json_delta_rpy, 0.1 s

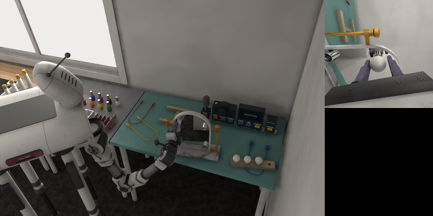R 687 2 237, 61 80 0, -15 12 98, 47. Base. Camera 252 -1094 1415, 23 72 -66, 93 -37 -8

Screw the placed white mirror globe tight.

{"arm": {"rotation": {"roll": -0.2, "pitch": -0.4, "yaw": 0.0}, "grip": 0.39}}
